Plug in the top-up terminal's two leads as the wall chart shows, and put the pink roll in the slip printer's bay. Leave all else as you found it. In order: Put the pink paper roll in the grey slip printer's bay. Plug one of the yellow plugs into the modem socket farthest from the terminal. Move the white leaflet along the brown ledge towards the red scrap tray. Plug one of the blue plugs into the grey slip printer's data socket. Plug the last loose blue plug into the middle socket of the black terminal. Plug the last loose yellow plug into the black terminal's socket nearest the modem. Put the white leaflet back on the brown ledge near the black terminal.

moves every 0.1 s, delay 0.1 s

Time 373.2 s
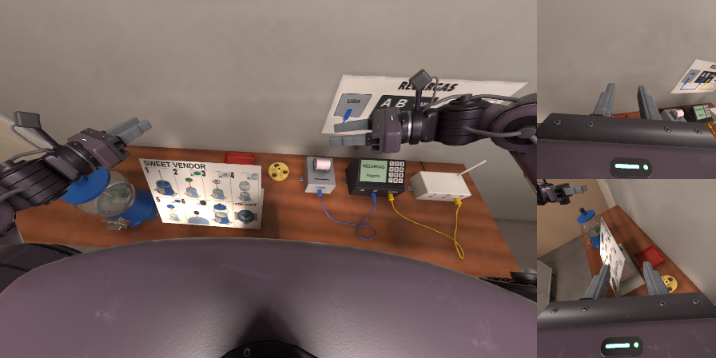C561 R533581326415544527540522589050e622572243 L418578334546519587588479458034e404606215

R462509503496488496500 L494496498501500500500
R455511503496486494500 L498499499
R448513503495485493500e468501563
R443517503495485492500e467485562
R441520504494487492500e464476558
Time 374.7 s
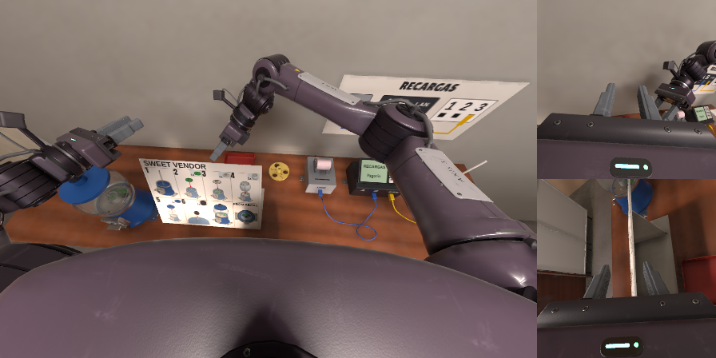C561 R451615335435568466504548588050e551561308 L415576333546517587588479458034e404606214

hold
hold
hold
hold
R500499499
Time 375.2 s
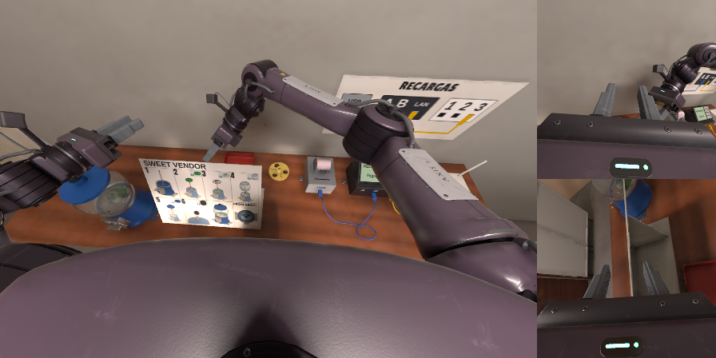C561 R446618336435567465505550587050e546562308 L415576333546517587588479458034e404606214

R499501498
R494506496
R489511493
R485515490
R483517489
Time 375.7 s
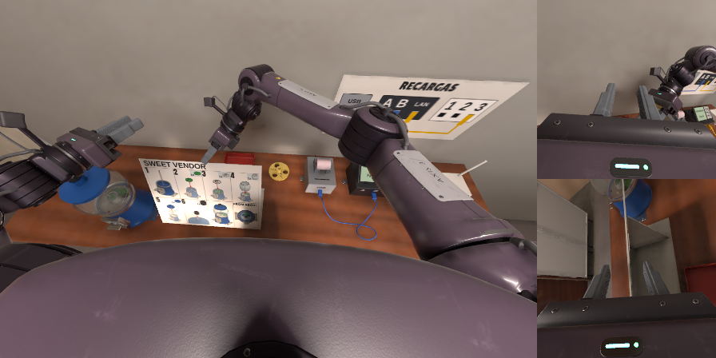C561 R443620335435567465505550587050e543563307 L415576333546517587588479458034e404606214

R485516490
R490511493
R496505495
hold
hold
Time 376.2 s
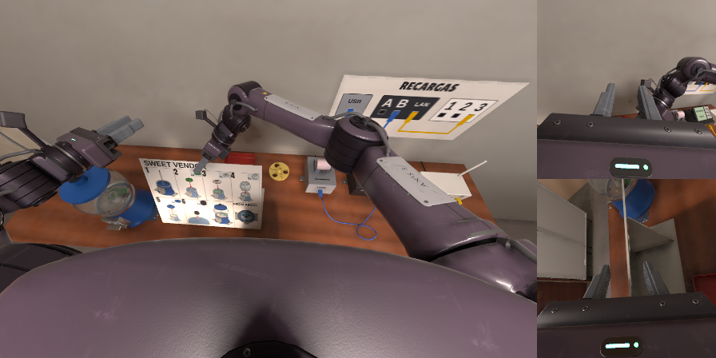C561 R436628331435567465505550587050e537566305 L415576333546517587588479458034e404606214

R502498499500500500460
R501498499500500500460
R500499498500500500460
R501499498
hold
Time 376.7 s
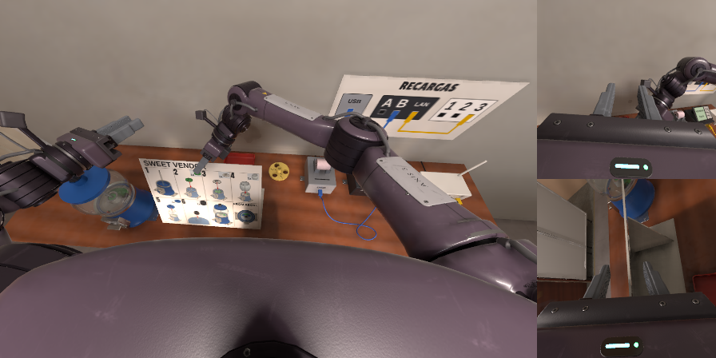C561 R436628331435567465506550586050e537566305 L415576333546517587588479458034e404606214

R502499499500500500464
hold
R501499498
hold
hold
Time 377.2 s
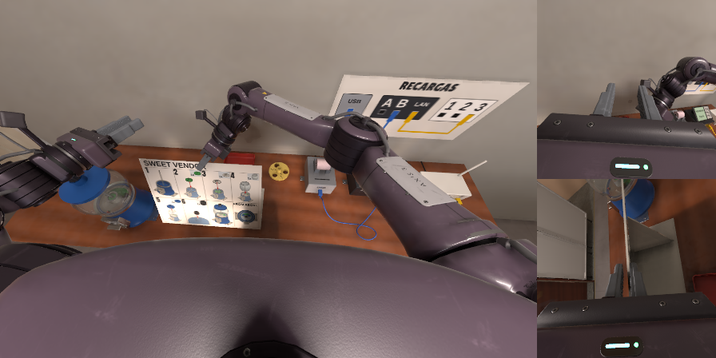C561 R436628331435567465506550586005e537566305 L415576333546517587588479458034e404606214

hold
hold
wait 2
R503497498
hold
hold
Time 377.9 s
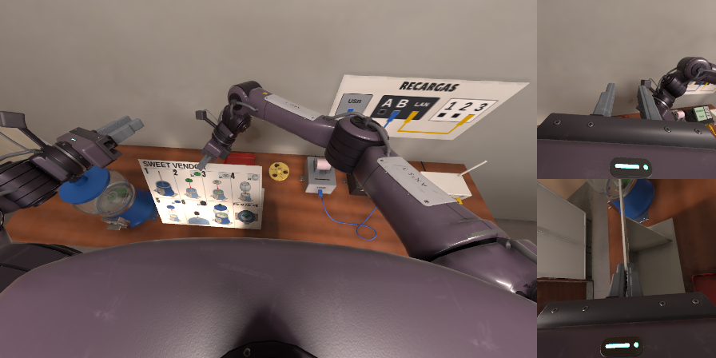C561 R436628331435568466506549587003e537566305 L415576333546517587588479458034e404606214

R502498497
hold
hold
R501489496
R501479493
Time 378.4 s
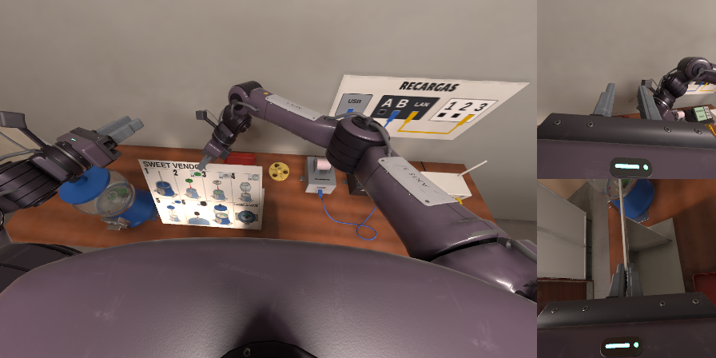C561 R437627331435568466506550587003e538567306 L415576333546517587588479458034e404606214

R501470491
R501466489
R501469489
R501476492
R501486495
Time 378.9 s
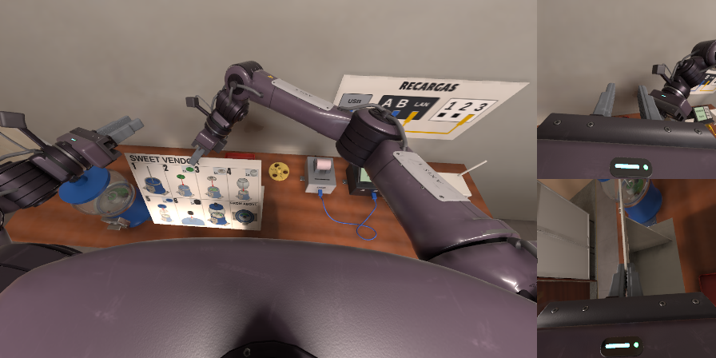C561 R436612327435568466506549587003e543563307 L415576333546517587588479458034e404606214

hold
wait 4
R501499498
hold
hold
hold
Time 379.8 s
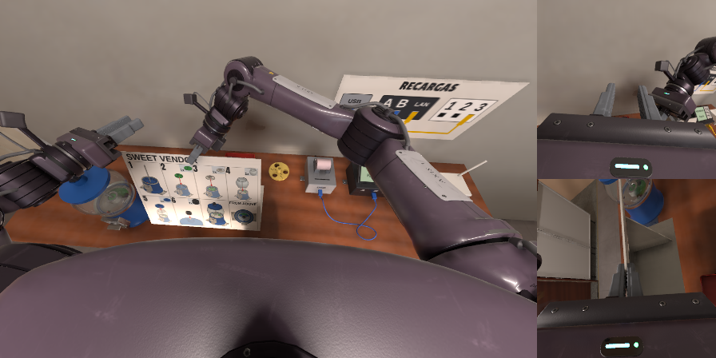C561 R436610326435568466506550587003e543563307 L415576333546517587588479458034e404606214

B500498500
B499494500
B498487500
R504498498499500501500 B497480500
B495474500
B494468500
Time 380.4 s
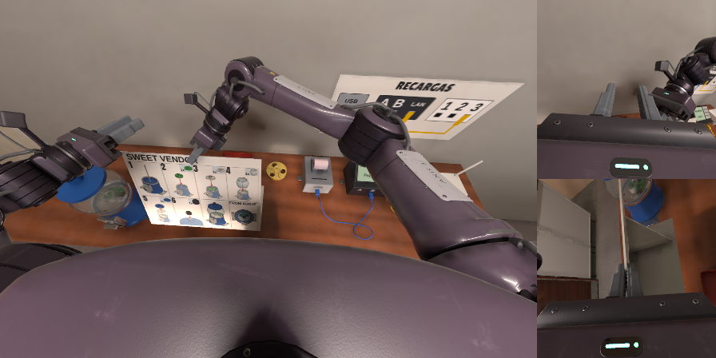C561 R437610326435567465506550587003e545563307 L415576333546517587588479458034e405606214

B494462500
B493456500
B492451500
B491447500
B491443500
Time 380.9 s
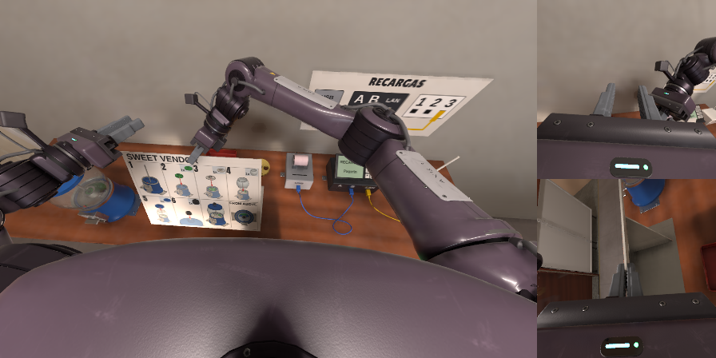C561 R437610326435567465505550586003e545563307 L415576333546517587588479458034e405606214

B490439500
B489436500
B489434500
B489433500
B489432500
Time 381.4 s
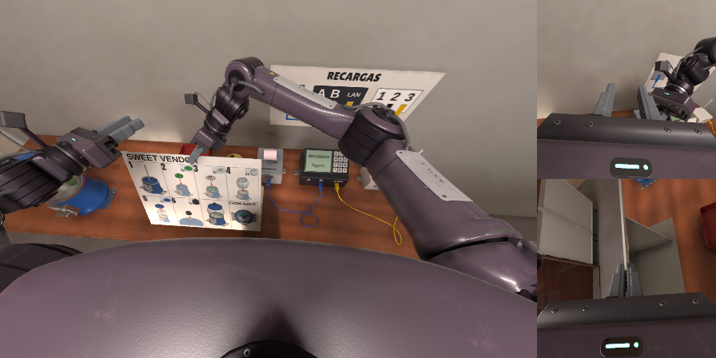C561 R437610326435567465505550586003e544563307 L415576333546517587588479458034e404606214

B488431500
B488430500
B489431500
B489433500
B489435500
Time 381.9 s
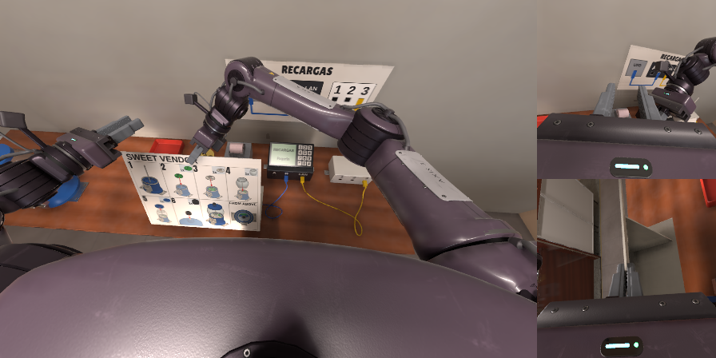C561 R436610326435567465505550586003e543563308 L415576333546517587588479458034e404606214

B490437500
B491441500
B491445500
B491449500
B492454500
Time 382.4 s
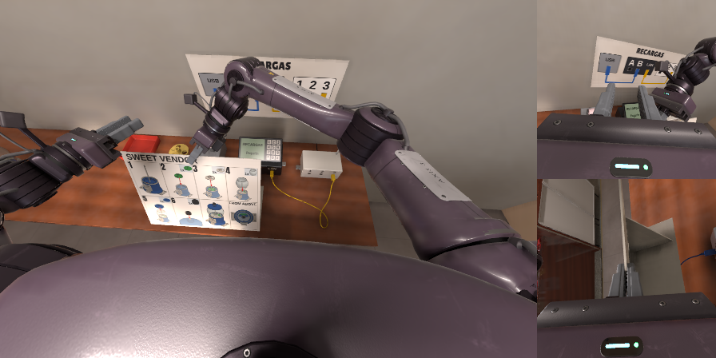C561 R436610326434567465505550586003e543563307 L414576333546517587588479458034e403606214

B493460500
B494465500
B495471500
B496477500
B498484500
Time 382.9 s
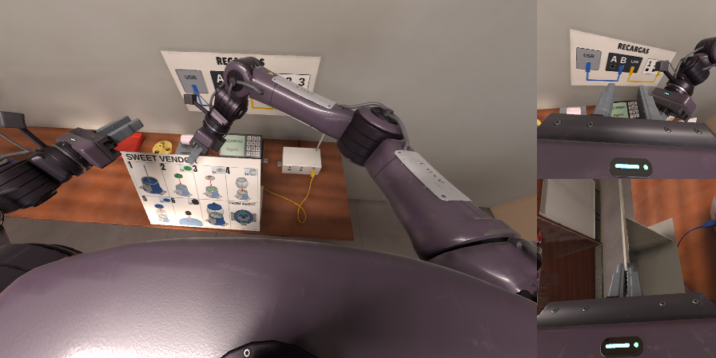C561 R436610326434567465505550586003e542563308 L414576333546517587588479458034e403606214

B499490500
hold
hold
hold
hold
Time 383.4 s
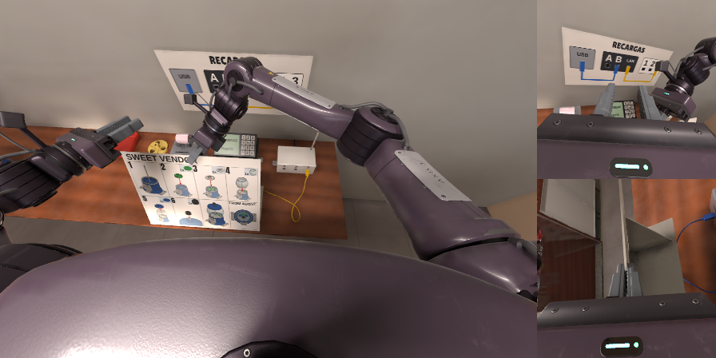C561 R436610326435567465505550586003e543563307 L414576333546517587588479458034e403606214

hold
L503498498500500500500
L502499498
hold
hold
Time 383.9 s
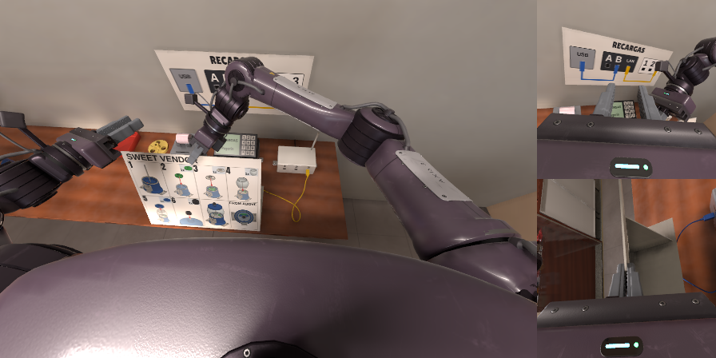C561 R436610326434567465505550586003e543563307 L415576333546517587588479458034e404606214

hold
R502508500
R502517502
R502519504
R502518504
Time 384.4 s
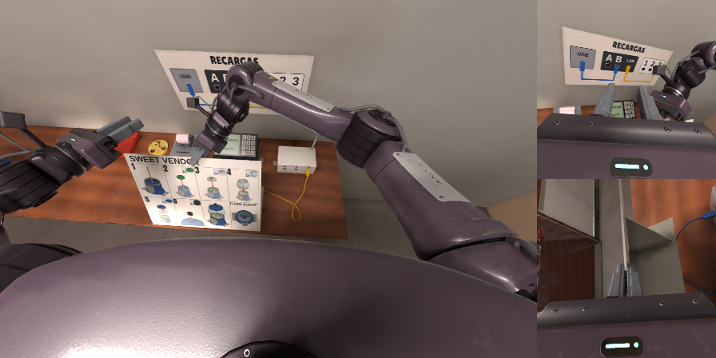C561 R436614327434567465505550586003e543564307 L415576333546517587588479458034e404606214

R502518504
R501517504
R502514504
R502511502
R502505500
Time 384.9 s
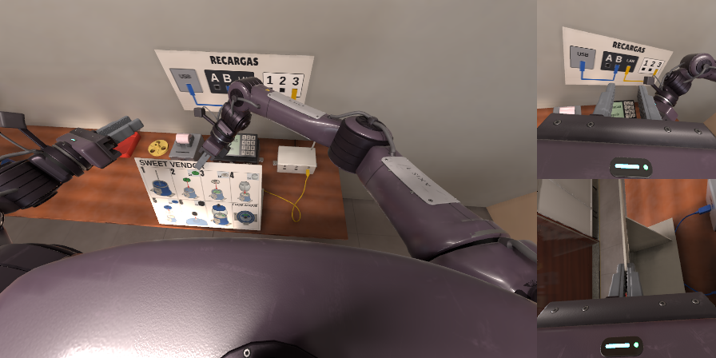C561 R436625330434567465505550586003e539567306 L415576333546517587588479458034e404606214

hold
hold
hold
R502500498501500500527
hold
hold
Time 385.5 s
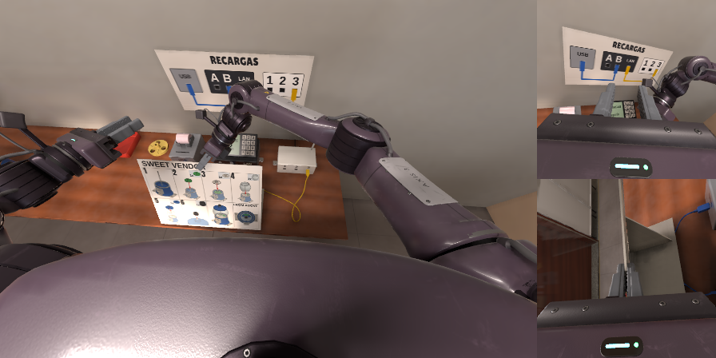C561 R437627330434567465505550587003e539567306 L415576333546517587588479458034e404606214

R501499499
hold
hold
R506494501
R513487505
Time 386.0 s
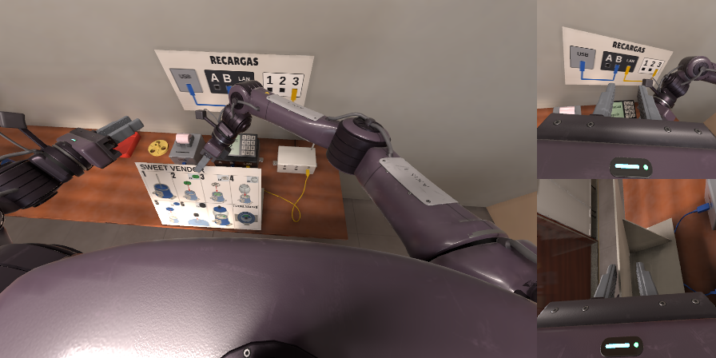C561 R436627330434567466505549587030e538567306 L415576333546517587588479458034e404606214

R524481505500502501504
R536477502501505504500
R547477498502508507500
R553479492502511509500
R556482489502513509500
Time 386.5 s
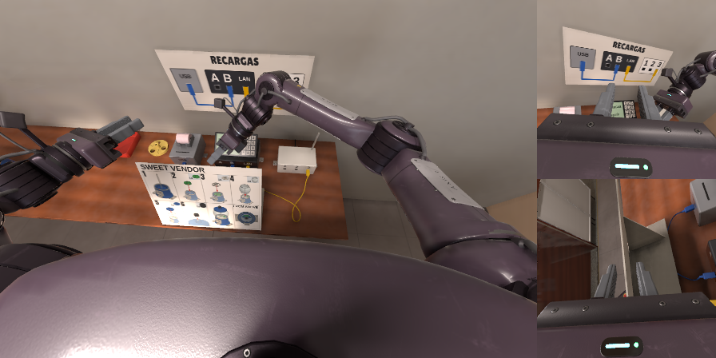C561 R449618333430565470508549587030e561571305 L415576333546517587588479458034e404606214

R557484488501514508500
R556488487501515508500
R556492487501516507500
R558497486500518505500
R558502486499520503500
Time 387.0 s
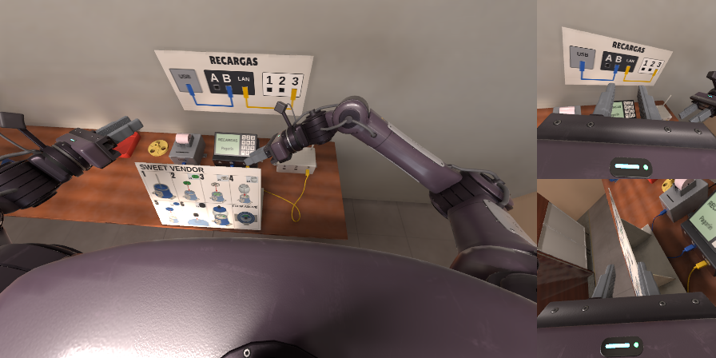C561 R483609327415553497527548583034e598582281 L414576333546517587588479458034e403606214

R557511485498521500500
R555520485498523496500
R550531485498525492500
R543542485499526488500
R534548487500524485500
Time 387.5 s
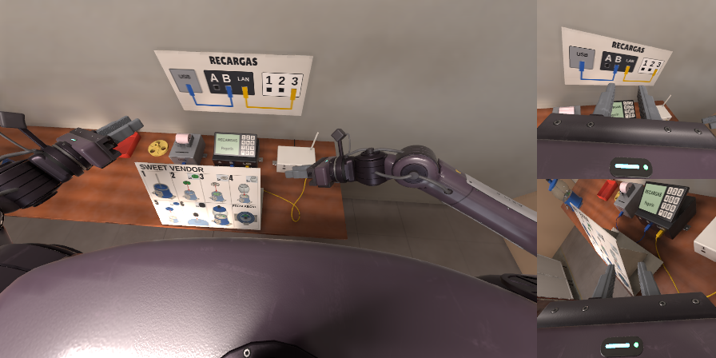C561 R513618320424557531562547563034e621570248 L414576333546517587588479458034e403606215

R525550489501522483500
R517546490501518483500
R509536491501513486500
R504523494501508491500
R502510497
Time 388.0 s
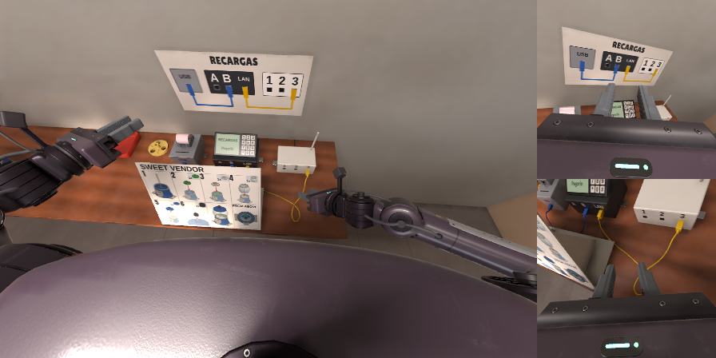C561 R526643314460574555591524534034e621573240 L414576333546517587588479458034e403606215

hold
hold
hold
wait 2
R498499499
R498499500
